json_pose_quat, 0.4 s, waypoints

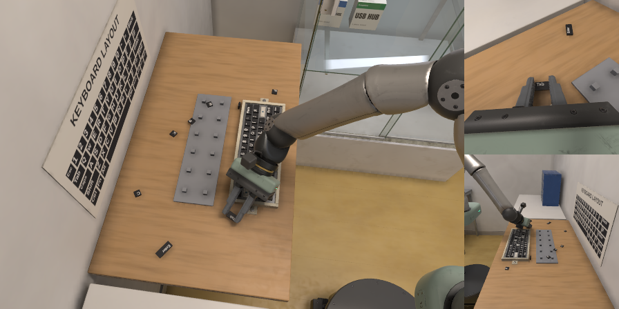R 554 -172 875, 39 70 -60, 87 -49 0, 24. Base. Camera 514 108 1652, 7 -49 -87, -99 -13 -1
{"arm": {"position": [0.554, -0.172, 0.875], "rotation": [0.226, -0.773, -0.450, -0.387], "gripper": 0.024}, "base": [0.000, 0.000, 0.000]}

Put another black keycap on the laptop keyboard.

{"arm": {"position": [0.550, -0.182, 0.895], "rotation": [0.192, -0.809, -0.382, -0.404], "gripper": 0.000}}
